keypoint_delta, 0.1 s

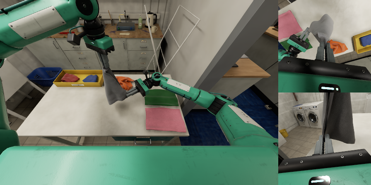R -68 455 344, -87 16 -46, -47 0 88, 4. L -155 259 369, 0 100 0, -84 0 54, 4. Base. Head 0 52. Camera 1517, 0 79 62, 100 0 0

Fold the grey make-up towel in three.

R506492494497511509502511502 L498501499502500497496500504 B500500500 E500500
